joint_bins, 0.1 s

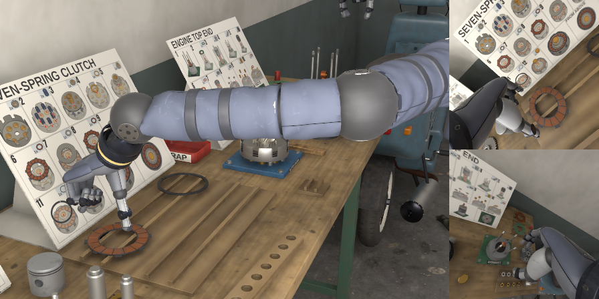R joints 91 50 -56 105 69 -101 48, 552 -247 293, 0 0 -100, 100 -3 0, 54, tips 15 12 125, 24 81 126, 6 82 125, -10 40 66, -22 39 59. L joints 65 95 -74 65 113 -49 -29, 426 727 81, 1 -1 -100, -99 -15 -1, 63, tips 15 8 124, 15 -98 126, 6 -44 74, -10 -40 66, -21 -39 60. Torso joints 640. Base. Camera -293 1191 532, 64 -67 -37, -73 -69 0

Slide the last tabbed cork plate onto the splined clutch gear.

128 128 128 128 128 128 128 144 128 128 128 128 128 128 128 128 128 128 128 128 128 128 128 127 128 126 128 130 130 127 175 128 128 128 128 128 128 128 128 128 128 128 128 128 128 128 128 128 128 128
